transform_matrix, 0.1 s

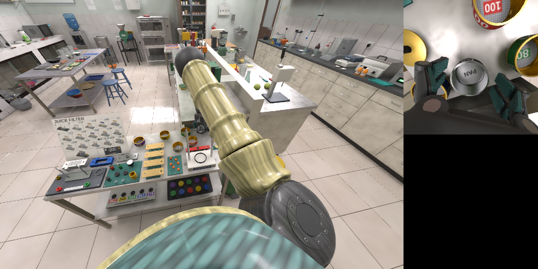R 765 -603 52, -1 0 -100, 93 38 -1, 96. Base. Head -41 44. Camera 112 -54 802, 55 -47 -69, -65 -76 0
matrix: -0.379 0.925 -0.012 0.765 0.925 0.380 0.005 -0.603 0.009 -0.009 -1.000 0.052; gripper: 0.096
base: 0.000 0.000 0.000
head: -0.711 0.768

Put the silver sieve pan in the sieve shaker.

matrix: -0.379 0.925 -0.010 0.766 0.925 0.379 0.005 -0.603 0.008 -0.007 -1.000 0.037
base: 0.000 0.000 0.001
